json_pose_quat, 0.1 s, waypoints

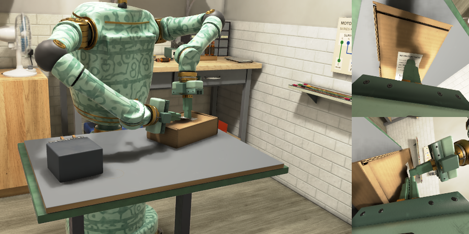R 477 -124 98, 10 97 -20, 1 20 98, 0. L 482 -66 93, 19 -17 -97, 97 -9 21, 0. Base. Camera 1216 -1135 453, -57 78 -27, 80 60 4
{"right": {"position": [0.477, -0.124, 0.098], "rotation": [0.038, 0.035, 0.775, 0.630], "gripper": 0.000}, "left": {"position": [0.482, -0.066, 0.093], "rotation": [0.128, 0.737, 0.663, 0.013], "gripper": 0.000}, "base": [0.000, 0.000, 0.000]}

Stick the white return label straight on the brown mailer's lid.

{"right": {"position": [0.477, -0.123, 0.101], "rotation": [0.039, 0.042, 0.773, 0.632]}, "left": {"position": [0.482, -0.065, 0.084], "rotation": [0.122, 0.743, 0.658, 0.014]}, "base": [0.000, 0.000, -0.001]}
